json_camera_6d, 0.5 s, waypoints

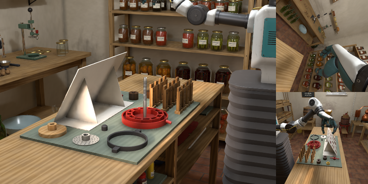R 60 -498 2105, 20 69 69, -81 -29 52, 50, tips 15 14 124, 23 79 125, 6 79 125, -10 40 66, -22 39 60. Base. Camera 639, 0 -96 -29
{"arm": {"position": [0.060, -0.498, 2.105], "rotation": [-0.557, 0.661, -0.503, -0.807, -0.286, 0.517], "gripper": 0.050, "thumb": [0.015, 0.014, 0.124], "index": [0.023, 0.079, 0.125], "middle": [0.006, 0.079, 0.125], "ring": [-0.010, 0.040, 0.066], "little": [-0.022, 0.039, 0.060]}, "base": [0.000, 0.000, 0.000]}

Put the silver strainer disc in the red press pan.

{"arm": {"position": [0.061, -0.498, 2.105], "rotation": [-0.557, 0.661, -0.503, -0.807, -0.287, 0.516], "gripper": 0.050, "thumb": [0.015, 0.014, 0.124], "index": [0.023, 0.079, 0.125], "middle": [0.006, 0.079, 0.125], "ring": [-0.010, 0.040, 0.067], "little": [-0.021, 0.039, 0.060]}, "base": [0.018, 0.127, 0.277]}
